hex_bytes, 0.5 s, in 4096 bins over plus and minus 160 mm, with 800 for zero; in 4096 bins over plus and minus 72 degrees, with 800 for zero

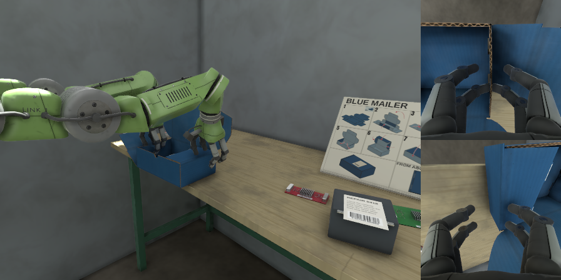R -4 276 763, -3 91 41, -67 -32 66, 58, tips 18 -36 146, 18 38 146, -18 36 146, -18 -35 147. L -216 310 937, 7 99 8, -73 0 68, 43, tips 18 30 146, 18 -29 147, -18 -6 139, -18 7 140. Base. Camera 1165, 0 28 96, 100 -1 0

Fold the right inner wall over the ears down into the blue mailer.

7F481B8027F98067EA8798008008008007EF8058008008008008008008218038237FD80E800A81800800800800800800800800800800800800800800800
